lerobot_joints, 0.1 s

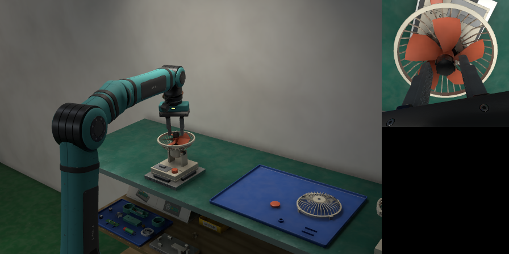R joints -27 7 89 0 84 -18, 657 311 183, 0 0 -100, -70 72 0, 37. Camera -291 -1006 863, 57 73 -38, 78 -63 -5
{"j1.pos": -26.8, "j2.pos": 7.5, "j3.pos": 89.0, "j4.pos": 0.3, "j5.pos": 83.6, "j6.pos": -17.5, "grip.pos": 34}

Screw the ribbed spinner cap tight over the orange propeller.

{"j1.pos": -26.8, "j2.pos": 7.4, "j3.pos": 89.1, "j4.pos": 0.2, "j5.pos": 83.4, "j6.pos": -52.9, "grip.pos": 34}
